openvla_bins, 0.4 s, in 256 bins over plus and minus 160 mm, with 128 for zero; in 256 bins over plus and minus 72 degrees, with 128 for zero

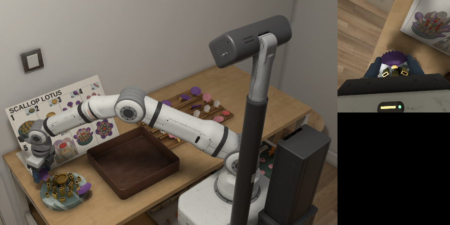R -491 238 1593, -16 76 63, 36 -55 75, 62. Base. Camera 1205, 0 -81 -59

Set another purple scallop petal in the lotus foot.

128 131 130 128 128 128 119 128 128 128
